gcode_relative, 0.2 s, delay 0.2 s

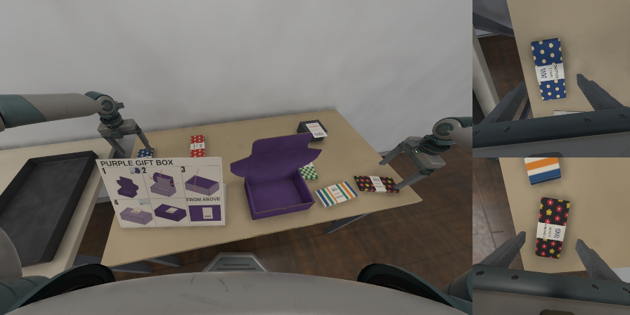R 493 -672 98, 0 0 -100, 100 -6 0, 110. L 627 487 100, 0 0 -100, 20 -98 0, 110. Base. Head 0 52. Camera 129 -1 683, 61 0 -79, 0 -100 0

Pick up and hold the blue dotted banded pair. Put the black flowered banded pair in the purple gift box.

T1 G91 G1 X0.4 Y0.1 Z-24.5
T2 G91 G1 X-0.2 Y0.6 Z-25.7
